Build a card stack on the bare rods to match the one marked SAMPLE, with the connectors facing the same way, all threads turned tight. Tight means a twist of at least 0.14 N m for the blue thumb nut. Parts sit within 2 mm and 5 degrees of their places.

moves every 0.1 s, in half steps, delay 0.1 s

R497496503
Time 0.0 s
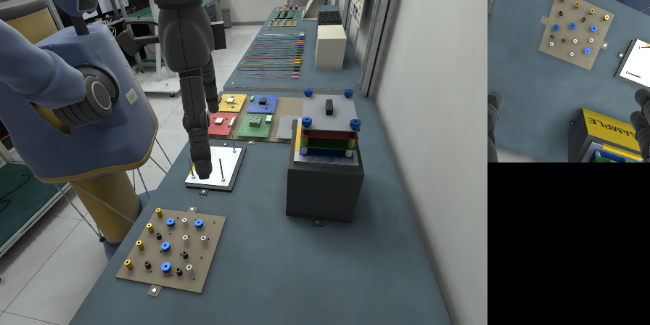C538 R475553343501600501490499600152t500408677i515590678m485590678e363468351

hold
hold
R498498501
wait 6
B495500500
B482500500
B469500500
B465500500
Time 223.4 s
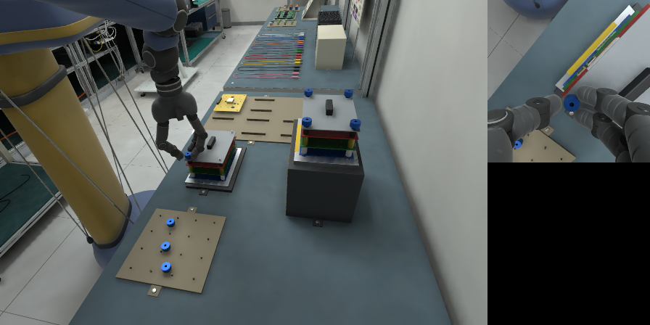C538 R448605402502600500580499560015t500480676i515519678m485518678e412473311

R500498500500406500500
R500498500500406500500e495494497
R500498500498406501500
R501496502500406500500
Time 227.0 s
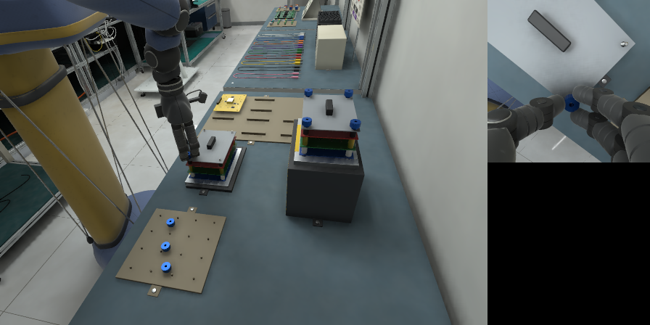C538 R448606403500600500526500403006t500484676i515514677m485513678e416470313

R501496502500596500500
R503496501500594500500t500507498
R501496502500594500500
R500496500500596500500e491500497
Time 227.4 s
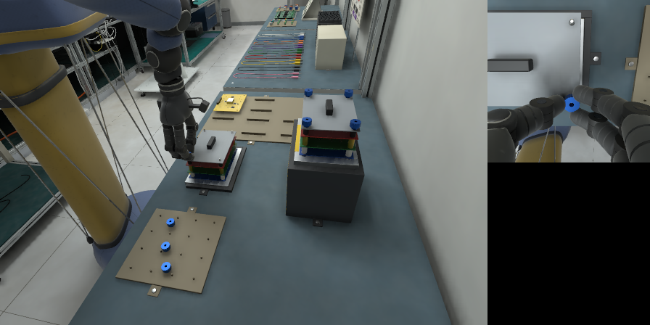C538 R449606403500600500457500410006t500485676i515514677m485513678e416471312

R500496500500596500500
R500496500500594500500
R499496498500594500500e488500495
R499496498500596500500
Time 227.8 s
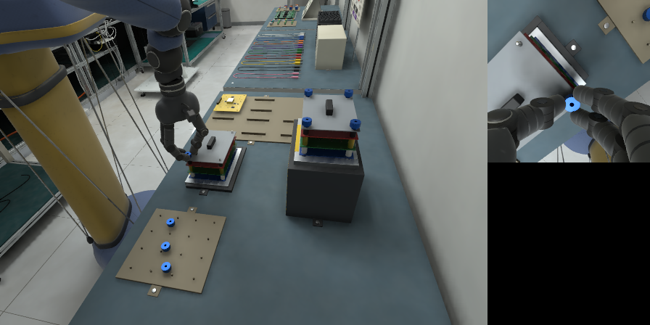C538 R450606403500600501408501461006t500485676i515514677m485513678e415471312

R497496499500596500500
R497496499498596501500
R497496499498594501500e492502494
R496496499500594500500
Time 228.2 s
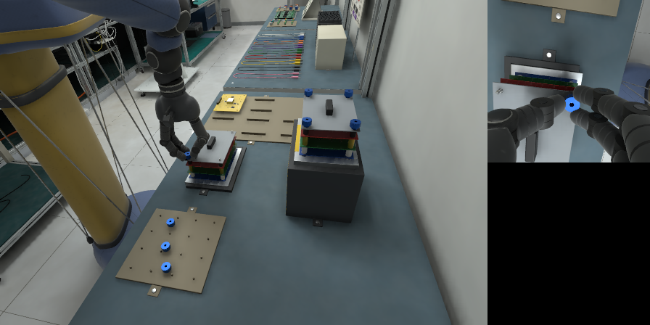C538 R450606402501600501405500532006t500485676i515514677m485513678e413472311

R496496499500594500500e491498497
R496496499500594500500
R494496500500596500500
R494496500500594500500e491500497
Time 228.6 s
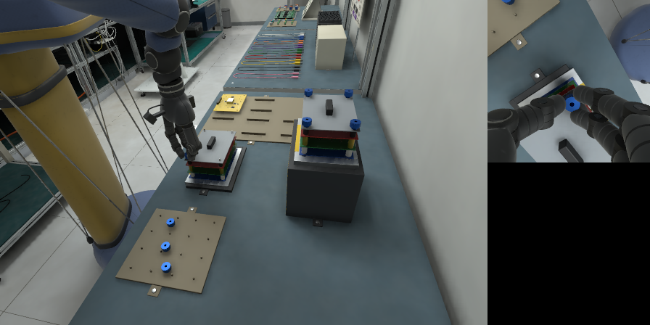C538 R449606402501600501449500586006t500485676i515514677m485513678e412472311

R494496502500596500500
R494496502500596500500
R494496502500594500500
R495496504500594500500e496502499
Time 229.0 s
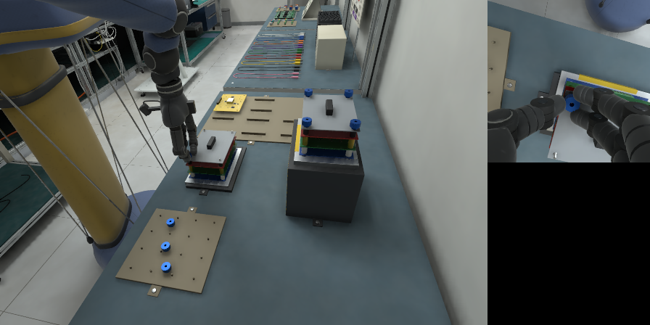C538 R449606401502600500519499598006t500485676i515515677m485513678e411473310

R495496504500596500500
R496496506500594500500
R496496506500596500500e500498500
R497496505500594500500
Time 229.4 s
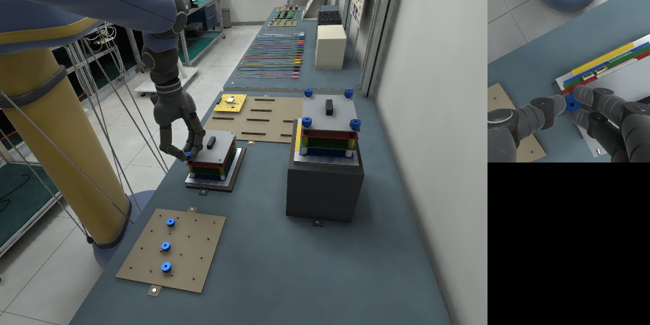C538 R448606402502600500579499561006t500485676i515514677m485513678e412473311

R497496505500592500500t500504498i500497499m500496498
R497496505500596500500t500501500i500499500m500499500
R499496504500594500500t500499500i500501500m500501500e497500499
R499496504500562500500t500498500i500503500m500503500
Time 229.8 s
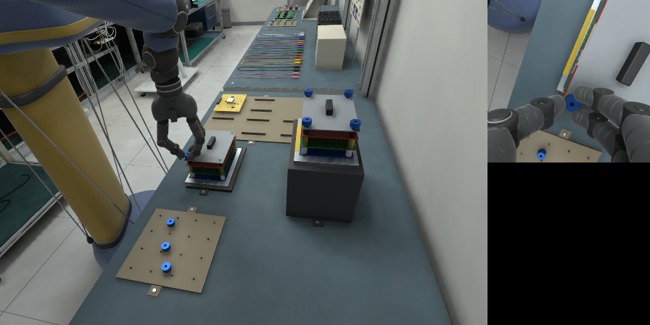C538 R448606402501600499600499495007t500484677i515515678m485513678e413474311

R499496503500524500500t500497500i500504500m500503500
Ri500503500
Ri500499500
R497498503500498500500i500499500m500502500
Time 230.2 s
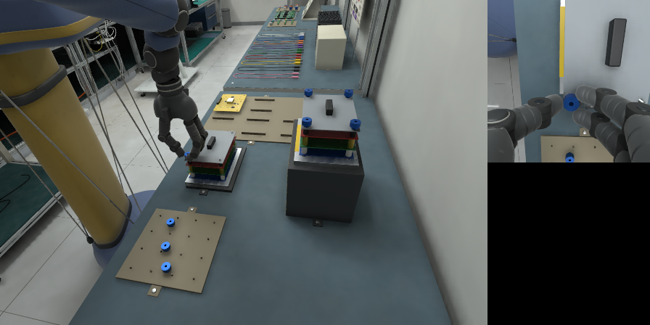C538 R448606402501600499597499476013t500481677i515518678m485516678e413474311

R497496503500468500500t500499500i500500501
R498496501500430500500
R497496499500412500500i500501500m500501500e489494493
R497496499500408500500
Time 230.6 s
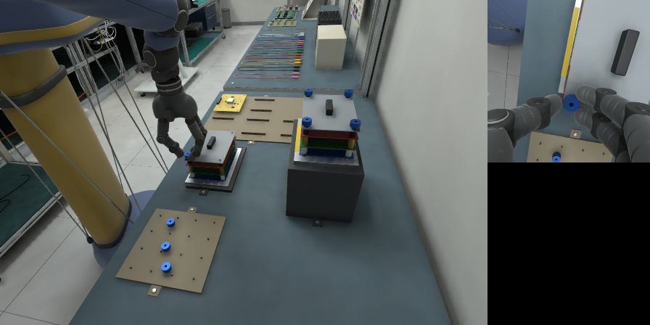C538 R448606402501600500599499510015t500480677i515518678m485518678e412474311

R499494498500408500500
R499496498500406500500e492492496
R500496500499406498500
R503496501499404498500
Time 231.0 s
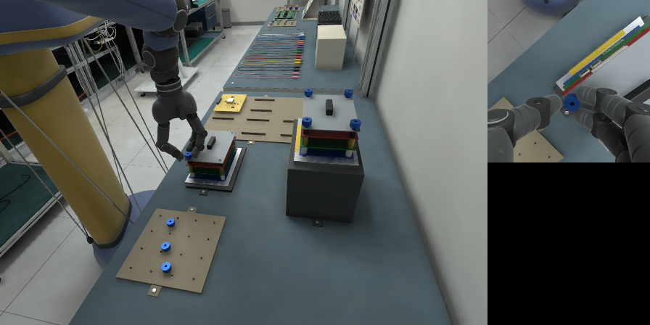C538 R448605402501600500569499572015t500480677i515518678m485518678e412473311

R500498500500406500500
R500498500500406500500e496494499
R501498502500408500500
R501496504500406500500
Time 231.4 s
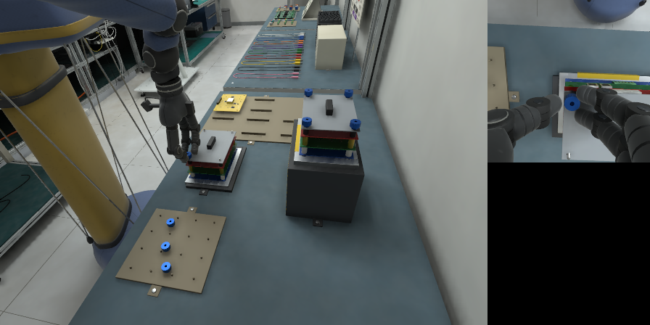C538 R449605401501600500505499600015t500480677i515518678m485518678e412472311

R501496504500406500500
R501496504499406498500e497496499
R499498503499406498500
R499496504500408500500
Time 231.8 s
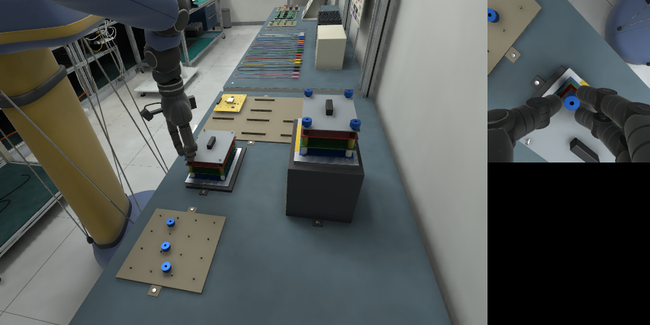C538 R449605402501600501439500579015t500480677i515518678m485518678e412472311

R497498505498408501500e504496501
R499498504499406498500
R499498504500404500500
R497496505500404500500e500496500
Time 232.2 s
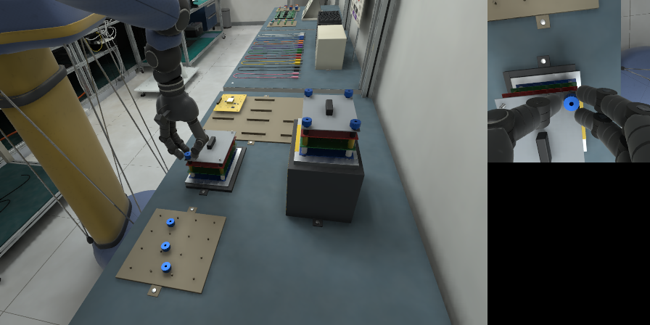C538 R450605402501600501402501520015t500480677i515518678m485518678e414471311

R497496505500404500500
R497496505499402498500
R496498506500404500500e499496498
R495498504500404500500
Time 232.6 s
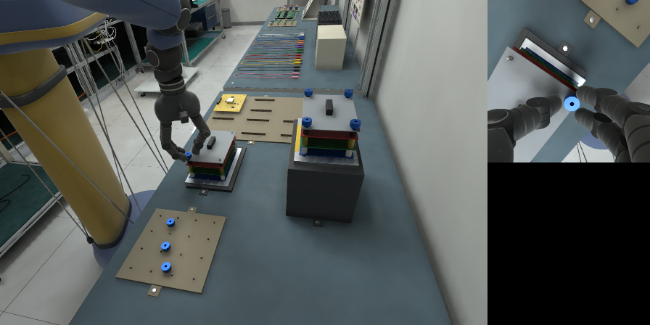C538 R449605403501600501414501450015t500480677i515518678m485518678e415471312

R497498503500402500500
R495500504500406500500t500501500m500499500e499496498
R495500504499408498500t500506500i500496500m500495500
R497498503499408498500
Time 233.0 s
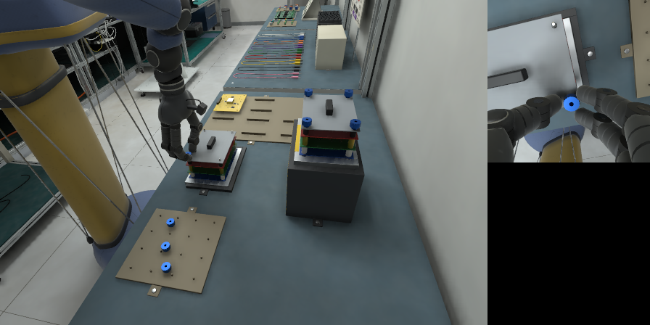C538 R449606403500600500468500405015t500481677i515518678m485518678e416470313

R496498501500418500500t500506500i500496500m500495500
R496498501500452500500t500500499i500495500m500499499e498494501
Rt500504498i500498499m500497499
Rt500508496i500497498m500495498
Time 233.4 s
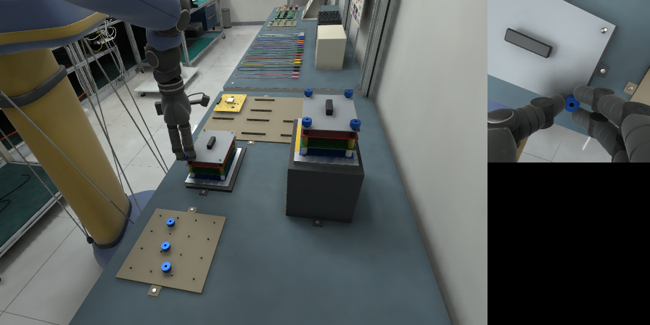C538 R449606403501600500516500401008t500484677i515515678m485514678e417469313

Rt500509497i500497498
R498496501500512500500
R498496501500548500500
R500498500500582500500t500508497i500496499m500494498
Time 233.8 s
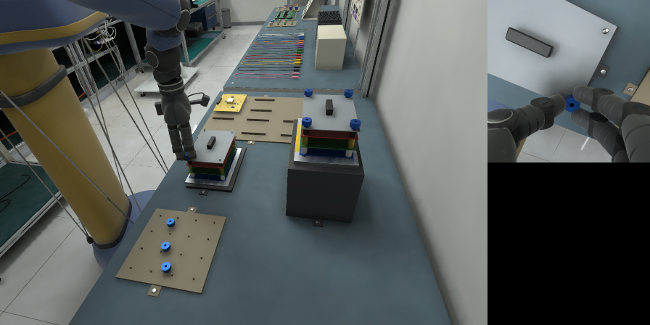C538 R449606403500600500507500400006t500485677i515514677m485514678e416470313

R502498499500596500500t500509496i500495498
R502496499500598500500t500510496m500493497e491502497
R500496500500596500500
R500496500500596500500
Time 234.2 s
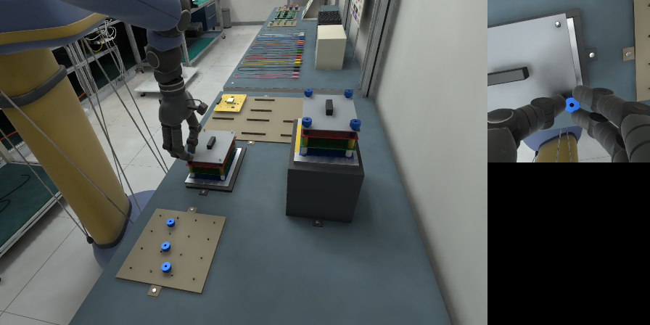C538 R449606403500600501441501419005t500485676i515514677m485513678e415471312

R499496498500598500500e491500499
R499496498500596500500
R497496499500596500500
R497496499498596501500
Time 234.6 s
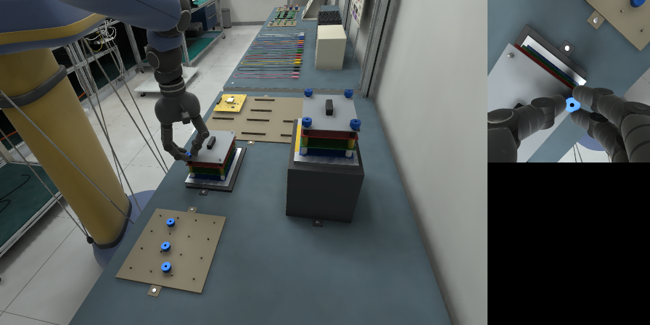C538 R450606402501600501402501479005t500486676i515514677m485514678e414471311

R497496499498594501500e494500496
R497496499500594500500
R496496499500596500500
R496496499500596500500e492496496
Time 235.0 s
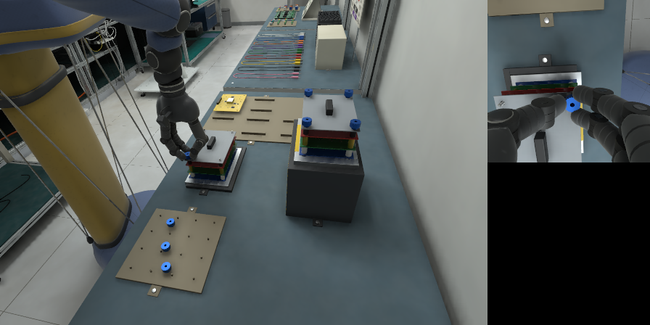C538 R450606402501600501413501549005t500486676i515514677m485514678e413472311

R496496501500596500500
R496496501500596500500
R494496502500596500500
R494496502500594500500
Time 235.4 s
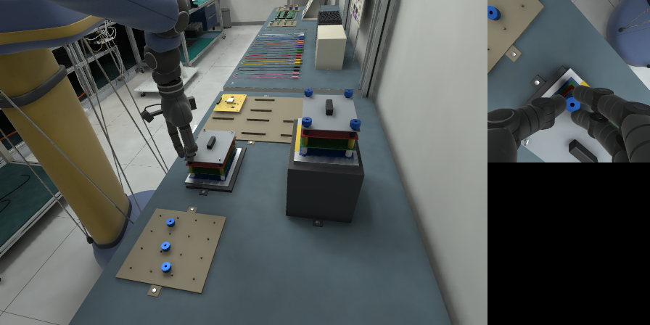C538 R449606401501600500468500595005t500486676i515514677m485514678e412473311

R497496503500594500500e495498497
R495496504500592500500
R497496503500594500500
R497496503500592500500
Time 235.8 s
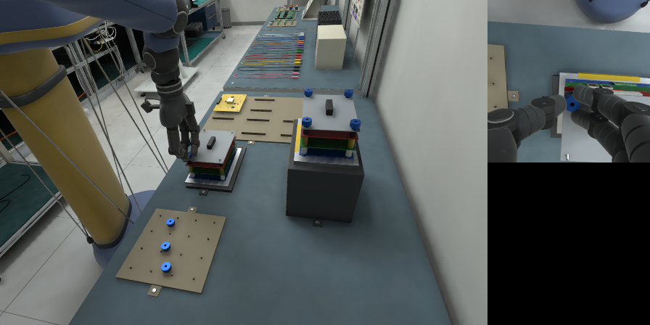C538 R448606401501600500537500593005t500486676i515514677m485514678e412473311

R497496505500592500500e497500499
R497496505500592500500
R497496505500592500500
R497496505500592500500e495500497
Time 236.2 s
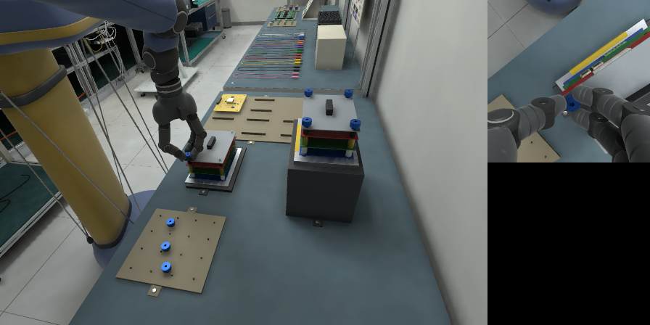C538 R448606402501600500588499548005t500486676i515514677m485514678e412474311

R499496504500592500500
R499496504500582500500t500508497i500496499
R499496504500546500500t500509496
hold
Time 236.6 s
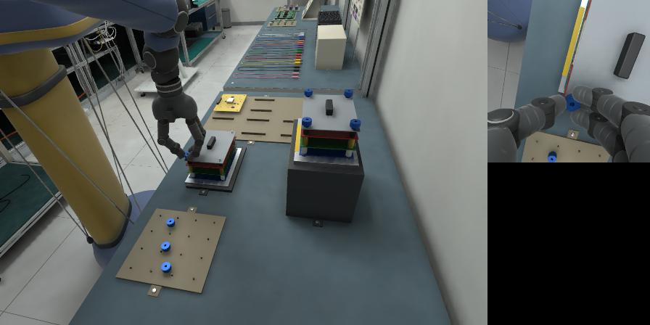C538 R448606402500600500599500488005t500486677i515513677m485514678e413474311

R501496502499502498500
R499498503500500500500
hold
hold
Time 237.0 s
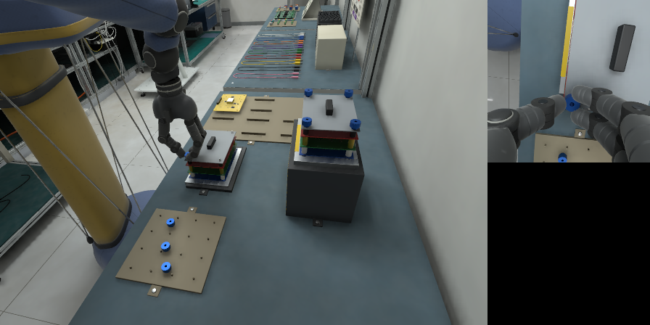C538 R448606402500600500599500485005t500486676i515513677m485514678e413475311

hold
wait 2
R499496503500496500500t500504498i500498499m500497499
R499496503500488500500t500499500i500501500m500501500
R498496501499456498500t500498500i500502500m500502500
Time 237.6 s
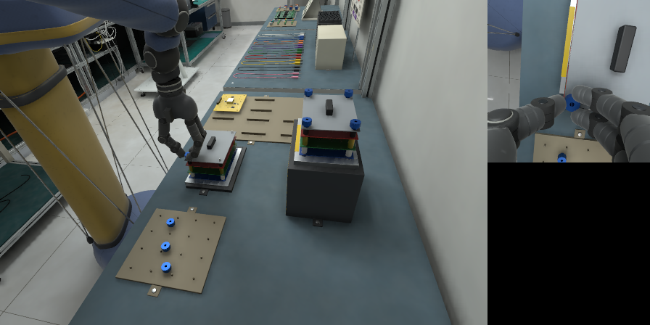C538 R448606402500600500599500489006t500484677i515513677m485514678e413475311

R498496501499424498500t500498500i500503500m500503500
R498494501499410498500t500497500i500504500m500504500e489494493
R498494501500408500500t500494500i500506500m500506500
R499496498500408500500t500494499m500505500
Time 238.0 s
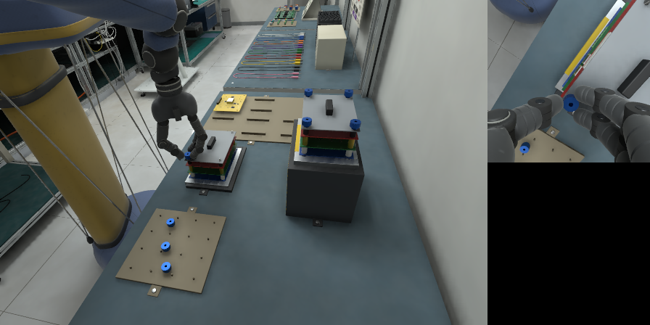C538 R448605402501600500587499550015t500480677i515518677m485518678e412474311

R499498498500408500500e493494498
R500498500500408500500t500499500
R501496502500406500500
R501496502500408500500
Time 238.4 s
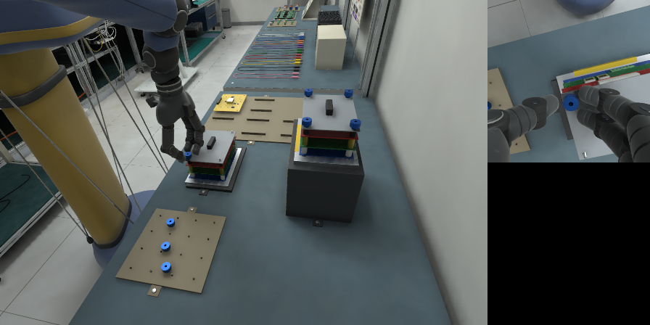C538 R448606402501600501533499594022t500477676i515521678m485521678e412473311

R501496502499408498500e498494501
R503498503499408498500
R506496506500406500500
R505498509500404500500
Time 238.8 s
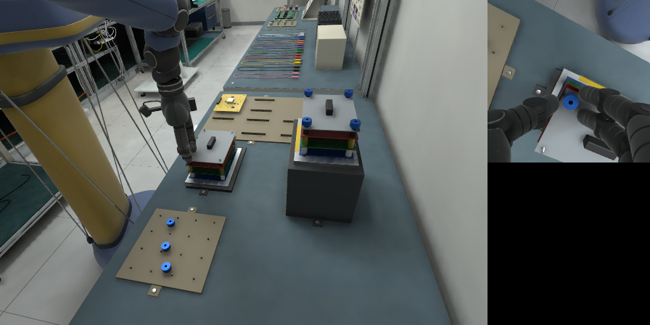C538 R450605402501600501464500593022t500477677i515521678m485522678e413473311

R501498510500404500500e508498506
R499500511500404500500e513492506
R497500509499404498500
R494498506499408498500
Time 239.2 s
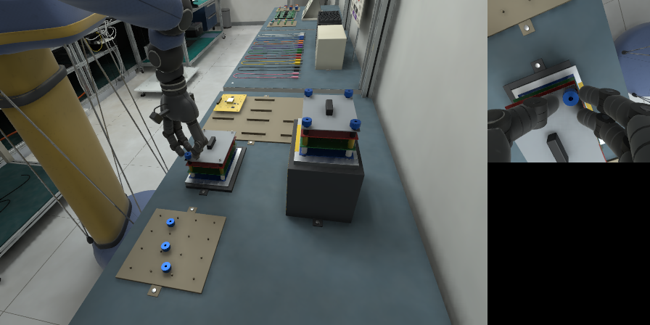C538 R450606404501600501411500545022t500477677i515521678m485522678e415472312

R493498504500438500500
R497498503500474500500
hold
hold
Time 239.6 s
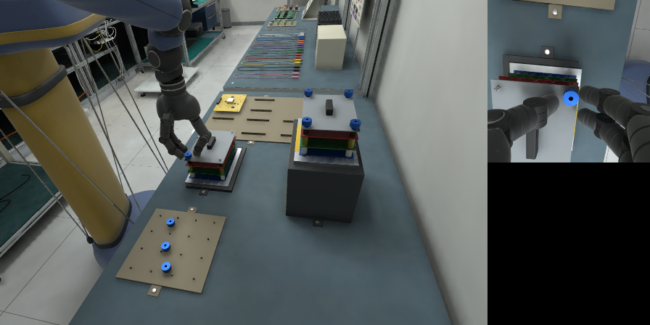C538 R450606404501600501402500518022t500477677i515521678m485522678e416473312

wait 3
R497498499t500504500i500497500m500496500
Rt500505500i500496500
Rt500505500m500496500
Rt500505500i500501500m500495500
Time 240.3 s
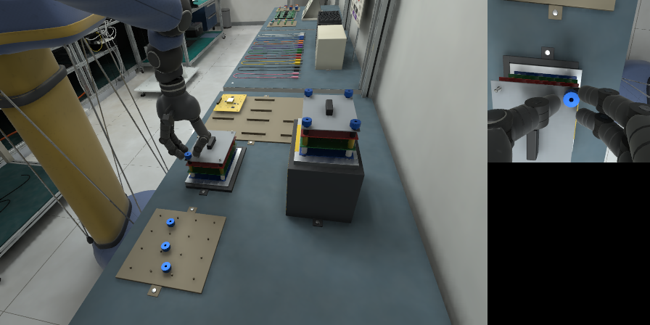C538 R450606404501600501402500518016t500481677i515520678m485518678e415473312

Rt500505500
Rt500505500m500495500
Rt500499500m500495500
Rm500495500
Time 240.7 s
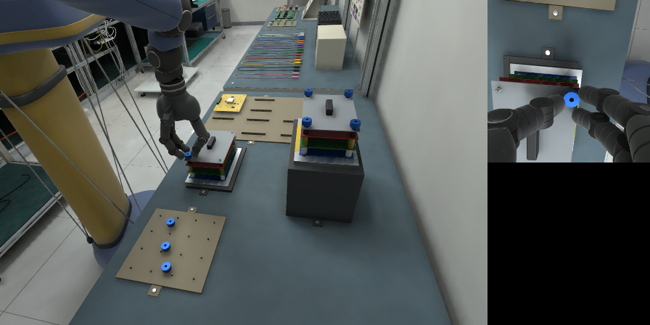C538 R450606404501600501402501518010t500485677i515521678m485514678e415473312

Rm500495500
Rm500495500
Rt500511496i500493498m500494497
Rt500522490i500484494m500487493
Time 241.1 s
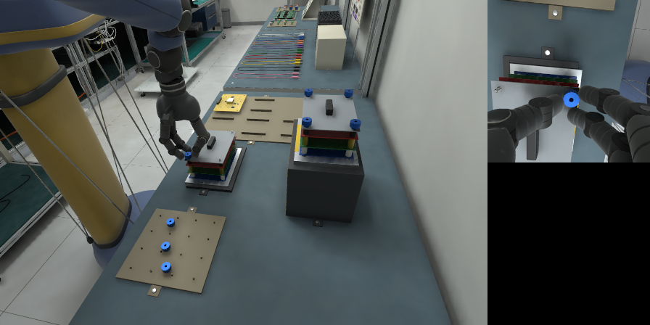C538 R450606404501600501402501518009t500483677i515521678m485508678e415473312

Rt500499500i500500501m500500501
Rt500508497i500493498m500497500
Rt500517491i500484494m500491496
Rt500526486i500478491m500483491
